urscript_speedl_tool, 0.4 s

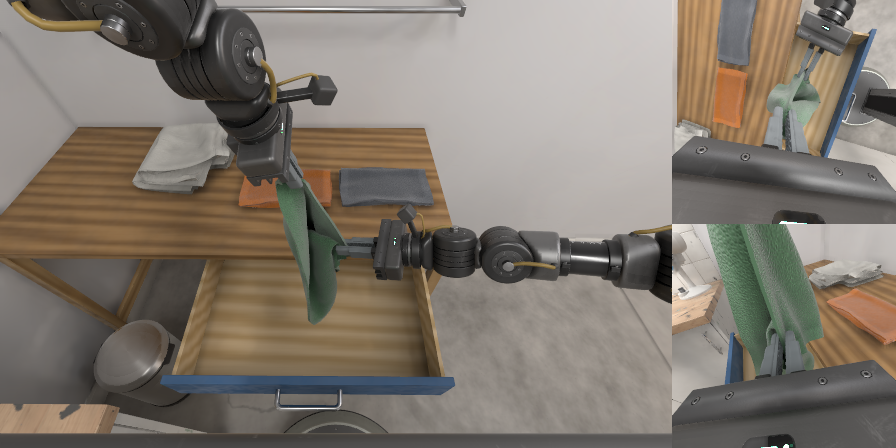R 15 516 343, -94 27 23, 23 -1 97, 7. L -63 323 342, 23 94 25, 1 25 -97, 6. Base. Head 0 52. Camera 1519, 0 79 61, 100 0 0

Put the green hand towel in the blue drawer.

speedl(in_tool([0.003, 0.000, 0.028, -0.02, 0.19, 0.03]), a=5) # right
rq_move(243) # right
speedl(in_tool([0.010, -0.008, -0.010, 0.02, 0.03, 0.00]), a=5) # left
rq_move(244) # left
set_base([0.000, 0.000, 0.000])
set_head([0.00, 0.00])
